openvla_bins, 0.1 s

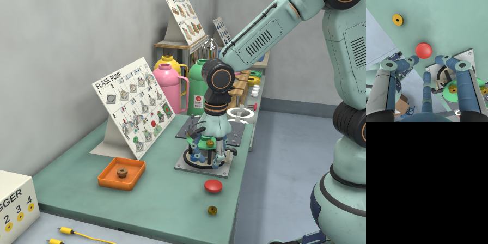R 84 108 897, -2 91 42, -28 -40 87, 37, tips 0 -27 147, 23 14 147, -23 14 146. Base. Camera 568, 1 -91 -41

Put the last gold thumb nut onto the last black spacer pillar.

127 136 121 130 90 111 67 128 128 128 128 128 128 128 128 128 128 128 128
